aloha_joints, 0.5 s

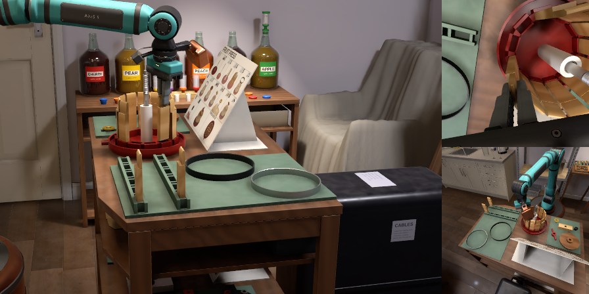R joints 26 11 85 7 86 -46, 705 -278 174, 1 13 -99, -34 93 12, 7. Camera 154 -1996 594, 37 88 -30, 92 -39 1
[0.446, 0.193, 1.488, 0.121, 1.508, -0.805, 0.06]

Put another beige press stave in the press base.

[0.442, 0.197, 1.493, 0.121, 1.498, -0.802, 0.00]
